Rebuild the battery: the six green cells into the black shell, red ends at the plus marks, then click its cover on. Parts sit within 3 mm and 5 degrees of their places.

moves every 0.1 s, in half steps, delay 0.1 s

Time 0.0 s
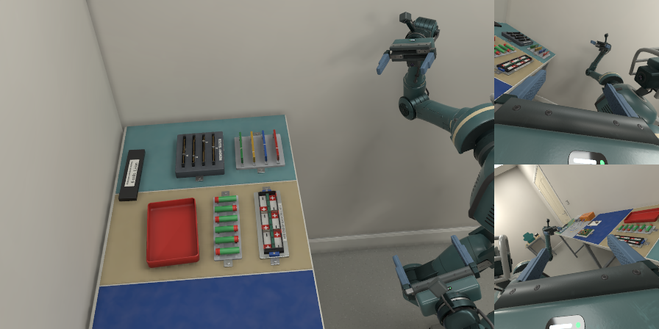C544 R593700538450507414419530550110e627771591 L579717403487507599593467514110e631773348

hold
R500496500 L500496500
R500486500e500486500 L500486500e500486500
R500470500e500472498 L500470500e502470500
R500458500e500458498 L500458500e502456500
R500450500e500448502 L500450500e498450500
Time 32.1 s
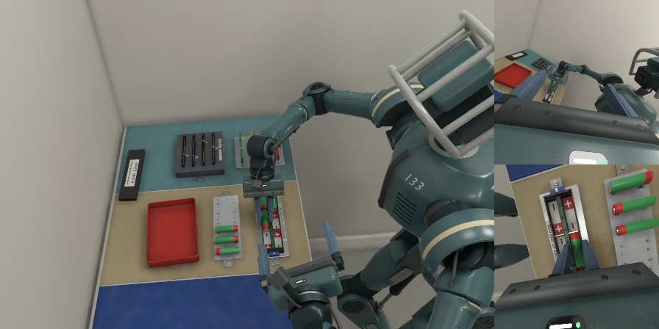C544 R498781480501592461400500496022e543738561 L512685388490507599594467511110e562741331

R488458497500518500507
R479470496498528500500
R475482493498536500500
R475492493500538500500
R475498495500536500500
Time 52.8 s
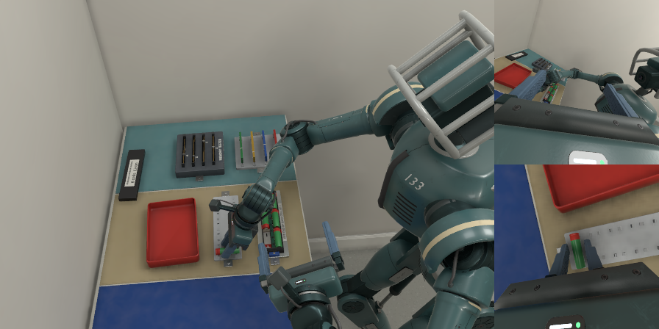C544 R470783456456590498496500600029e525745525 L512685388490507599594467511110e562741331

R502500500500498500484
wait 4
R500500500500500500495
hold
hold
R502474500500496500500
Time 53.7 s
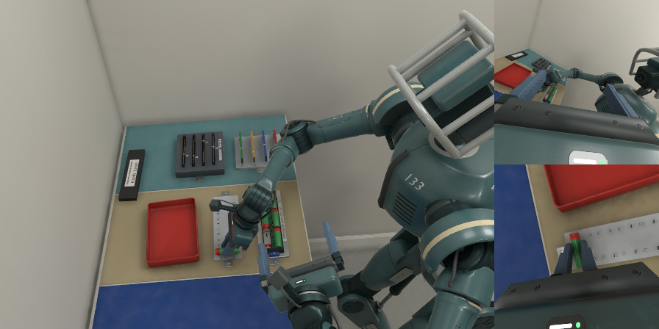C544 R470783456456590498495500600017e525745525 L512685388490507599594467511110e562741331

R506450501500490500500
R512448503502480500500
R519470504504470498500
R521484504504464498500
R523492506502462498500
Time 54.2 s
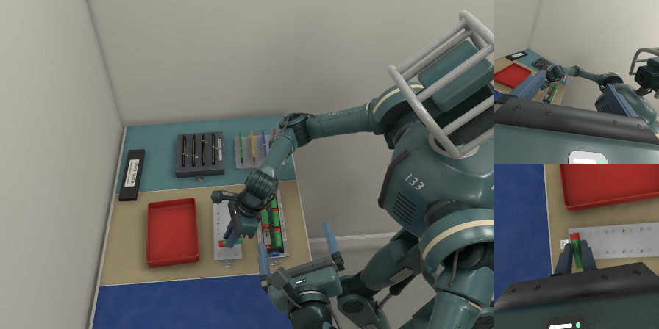C544 R473774457458590492478498597017e524741528 L512685388490507599594467511110e562741331

R525496503502462498500
R525500505504462496500
R523502506504462496500
R523502506502462498500
R525502505502464498500
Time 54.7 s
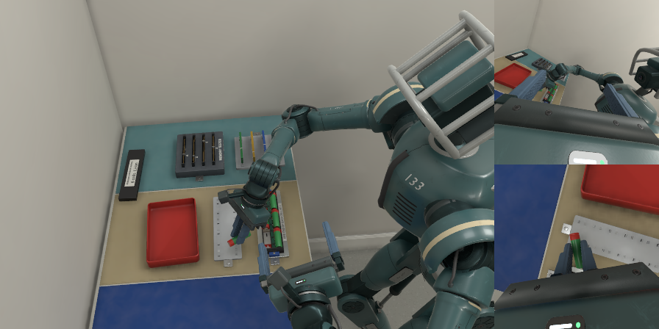C544 R480773458465592480445497584017e526739536 L512685388490506599594467511110e562741331

R525502505502464498500
R523502506504464498500
R523500506504464498500
R525500505504462496500
R525502507502462496500
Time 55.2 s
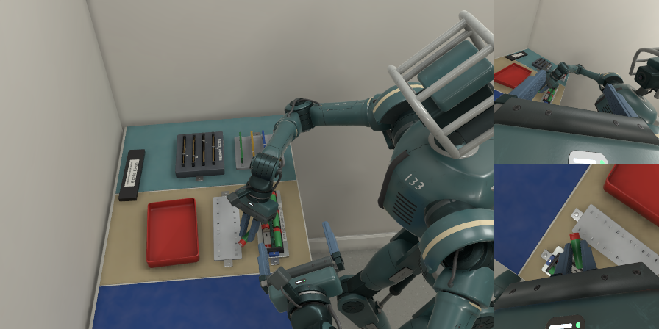C544 R486774459475593473420496560017e528738542 L512685388490507599594467511110e562741331

R525502507502464498500
R525502507502464498500
R525502507504462498500
R525500507504462498500
R525502507504464498500
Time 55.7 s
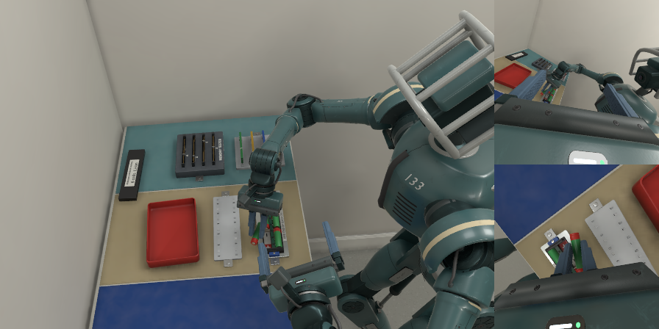C544 R493774461488594468404497529017e530737546 L512685388490507599594467511110e562741331

R525502507502464496500
R525502509502462496500
R521500510504464498500
R515500504502478500500
hold
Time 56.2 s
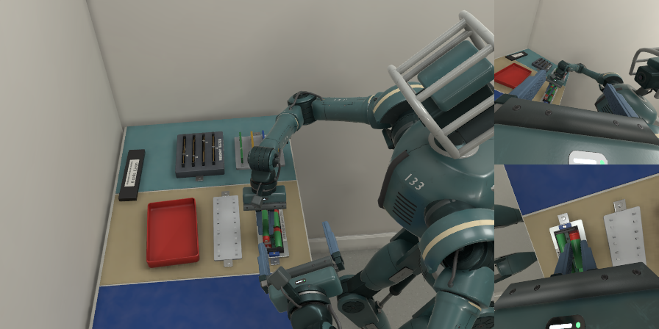C544 R499774463500595469400500497017e531736547 L512685388490507599594467511110e562741331

hold
hold
R500512498502500498500
R500522496502498498500
R499524494
R499522494
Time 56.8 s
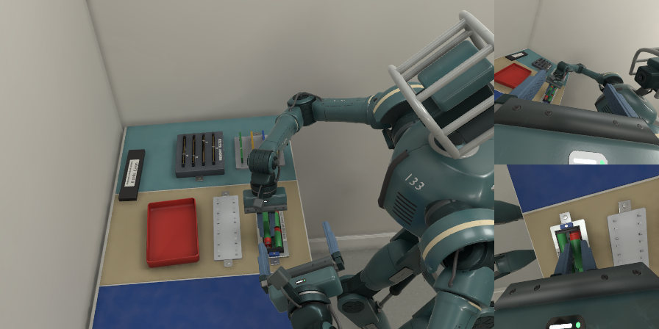C544 R499777463502595469400501495017e530736546 L512685388490507599594467511110e562741331

R500516496496500500500
R500512496492500501500
R500508500488500499500
R500506502484500500500
R500502502488502499500
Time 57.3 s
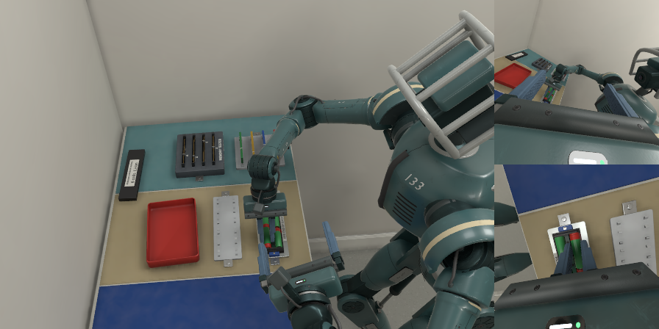C544 R499781462502594465400500495017e532739547 L512685388490507599594467511110e562741331

hold
R500500500500500500500
hold
R500502500500500500510
R500502500500500500505
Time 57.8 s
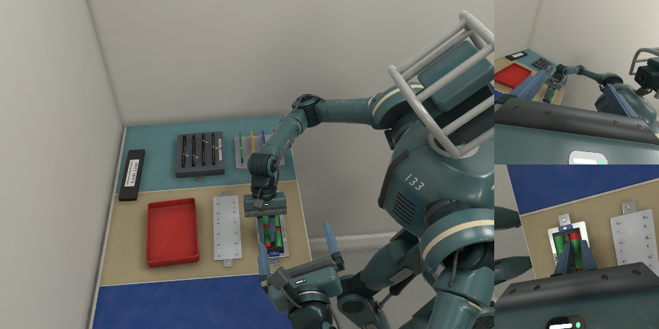C544 R499781462502591460400500495019e534740550 L512685388490507599594467511110e562741331

R500496500
R500474500
R496446500500502500540
R480430504502510500540
R461432512506520499540
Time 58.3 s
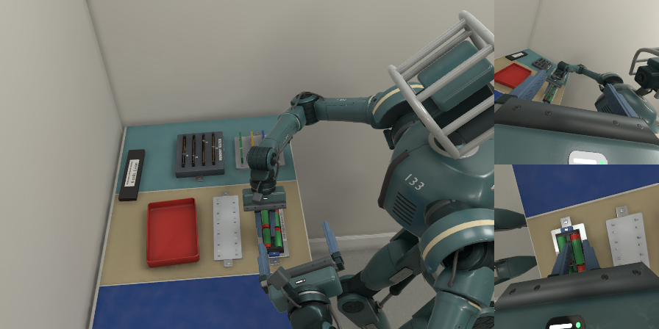C544 R498774462501592460400500497028e533738550 L512685388490507599594467511110e562741331

R445446516510528499540
R437464517512532499540
R437474517510532499540
R445480516508528499540
R467488512506518499500
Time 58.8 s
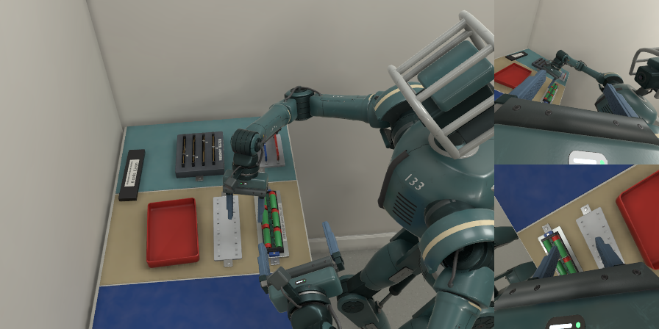C544 R484762467493595468403500523073e527730545 L512685388490507599594467511110e562741331

hold
hold
R500500500
hold
B500497502
B502493506
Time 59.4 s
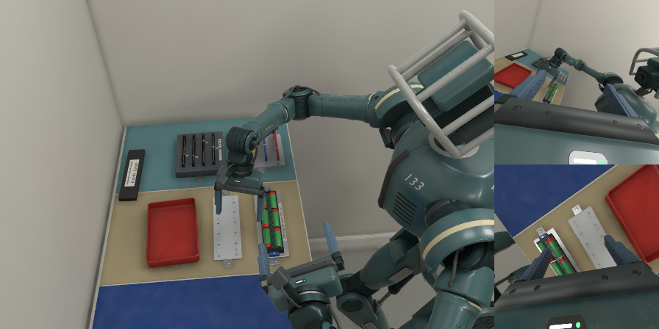C544 R481761468492595470404500528100e526728544 L512685388490507599594467511110e562741331

B504488510
B506483513
B508478517
B509475521
B510471524
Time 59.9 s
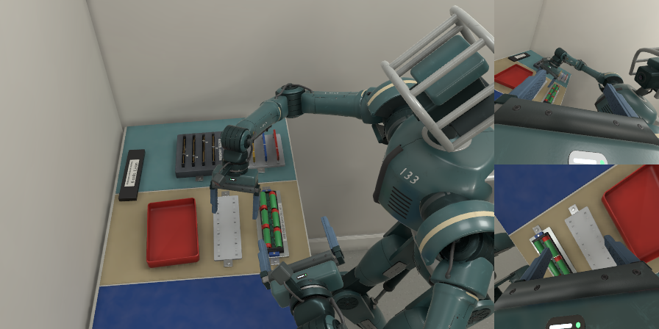C544 R478761469493595470403500524100e520728548 L511685391486506599593467515110e564741336

B511468526
B513466528
B513464529
B514462530
B514462531
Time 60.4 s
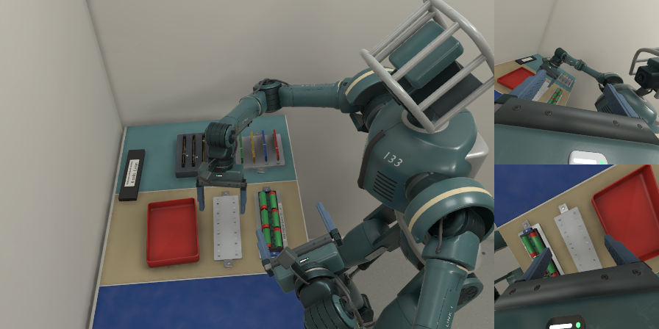C544 R469761473496595469401500514100e503728555 L510685398477506597591467524110e568741349

B514463531
B513465529
B512466528
B512468526
B511470524
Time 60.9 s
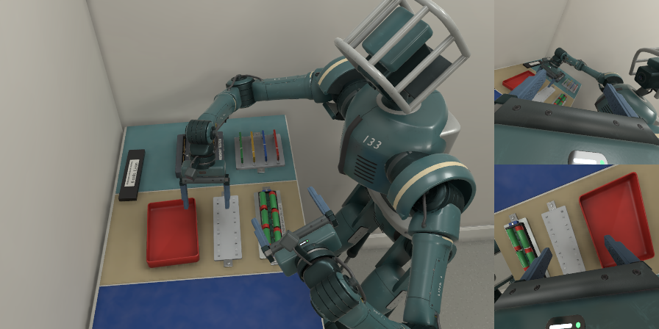C544 R458761476499595469400500503100e483728561 L508685407466507594588467534110e570741364

B509474521
B507478518
B506482515
B505487510
B503492506
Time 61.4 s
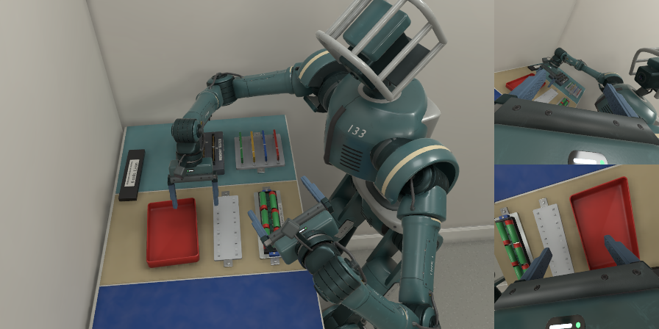C544 R451761478501595469400500496100e470728565 L505685412459507591585467541110e571741374

hold
hold
hold
hold
hold
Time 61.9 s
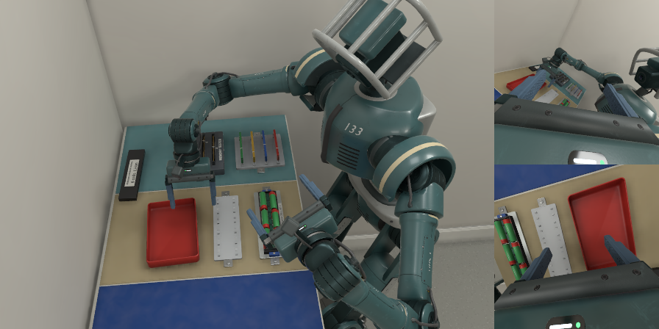C544 R450761478502595469400500495100e468728565 L505685413458507591585467541110e571741376

hold
R480502516
R457504535
R437506553500502500500
R428506560
R424508564500502500500
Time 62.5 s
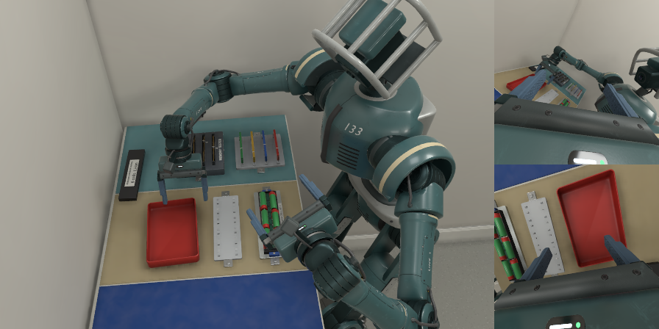C544 R442762485502595469400500495100e468728569 L505685413458507591585467541110e571741376

R425510568
R427512570502502500500
R429514572
R431516574500502500500
R434518576
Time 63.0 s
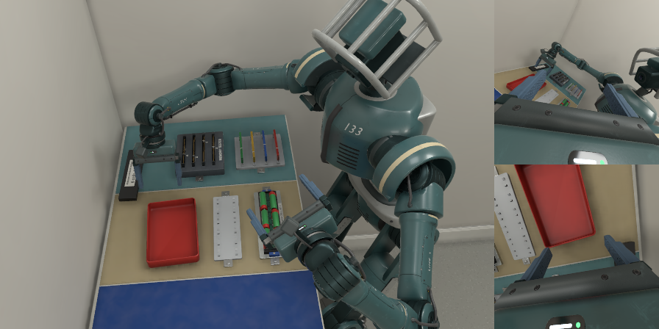C544 R423765503502595470400501496100e470727576 L505685413458507591585467541110e571741376

R434520578500502502500
R438520577500504502500
R440522579
R446524576
R455522565
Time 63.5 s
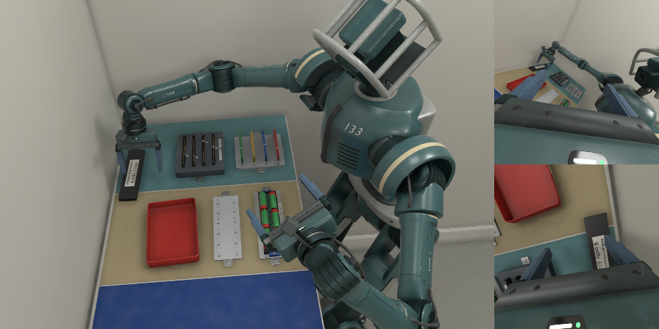C544 R406770524501595469400501499100e470726578 L505685413458507591585467541110e571741376

R467518550500502502500
R481510530
hold
hold
hold
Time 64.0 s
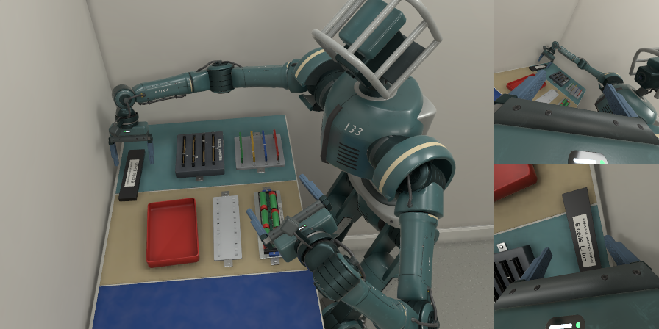C544 R399774535500595469400500499100e470725576 L505685413458507591585467541110e571741376

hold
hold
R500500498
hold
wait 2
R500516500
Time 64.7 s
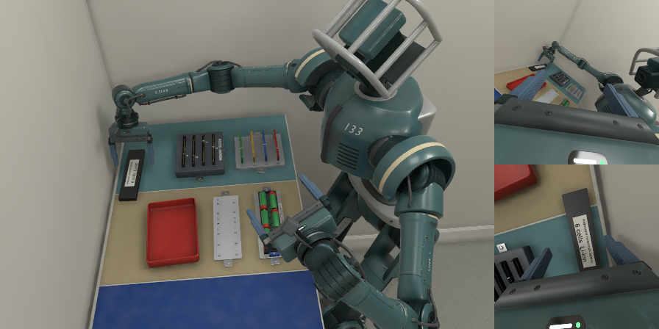C544 R399774535500595469400500499100e470725576 L505685413458507591585467541110e571741376

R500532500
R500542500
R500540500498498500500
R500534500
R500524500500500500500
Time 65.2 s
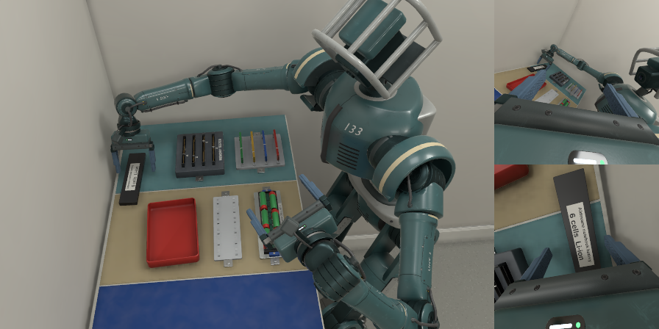C544 R399783535500595468400500499100e470729575 L505685413458507591585467541110e571741376

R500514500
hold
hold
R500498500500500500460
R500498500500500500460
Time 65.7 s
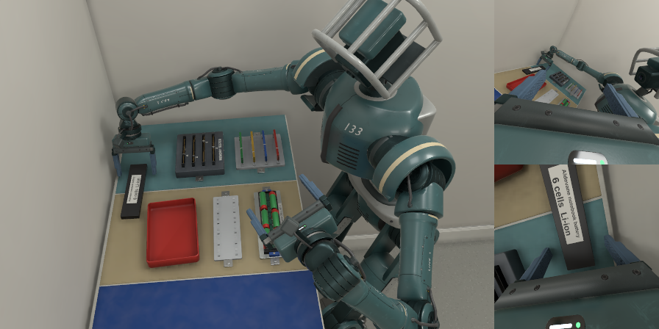C544 R399785535500595469400500499095e470730574 L505685413458507591585467541110e571741376

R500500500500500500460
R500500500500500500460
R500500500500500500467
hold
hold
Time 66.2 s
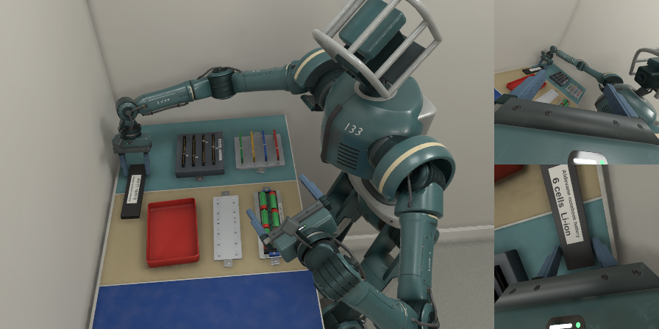C544 R399785535500595469400500499054e470730574 L505685413458507591585467541110e571741376

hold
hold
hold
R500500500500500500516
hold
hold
